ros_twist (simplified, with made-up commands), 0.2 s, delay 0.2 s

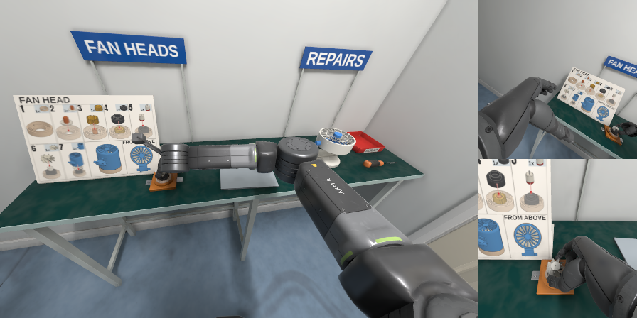R 645 24 61, 27 51 -82, 87 -50 -3, 25, tips 15 19 124, 15 72 125, 7 45 63, -11 43 56, -22 42 51. L 380 437 284, 58 -64 -50, -80 -56 -22, 96, tips 15 12 123, 21 -106 124, 4 -106 125, -13 -107 122, -28 -104 102. Base. Head -25 32. Camera 152 -35 483, 68 -36 -64, -41 -91 7

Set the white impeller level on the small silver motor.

right_twist: {linear: {x: 0.000, y: -0.004, z: 0.053}, angular: {x: 0.00, y: 0.00, z: 0.00}}
right_gripper: {position: 0.031}
right_thumb: {thumb_x: 0.000, thumb_y: -0.006, thumb_z: 0.000}
right_index: {index_x: 0.000, index_y: 0.018, index_z: -0.001}
right_middle: {middle_x: 0.000, middle_y: -0.004, middle_z: 0.027}
right_ring: {ring_x: -0.001, ring_y: -0.007, ring_z: 0.020}
right_little: {little_x: -0.003, little_y: -0.003, little_z: 0.014}
left_twist: {linear: {x: 0.000, y: 0.000, z: 0.000}, angular: {x: 0.00, y: 0.00, z: 0.00}}
left_gripper: {position: 0.096}
left_thumb: {thumb_x: 0.000, thumb_y: 0.000, thumb_z: 0.000}
left_index: {index_x: 0.000, index_y: 0.000, index_z: 0.000}
left_middle: {middle_x: 0.000, middle_y: 0.000, middle_z: 0.000}
left_ring: {ring_x: 0.000, ring_y: 0.000, ring_z: 0.000}
left_little: {little_x: 0.000, little_y: 0.000, little_z: 0.000}
cmd_vel: {linear: {x: 0.000, y: 0.000}, angular: {z: 0.00}}
head: {pan: 0.00, tilt: 0.00}
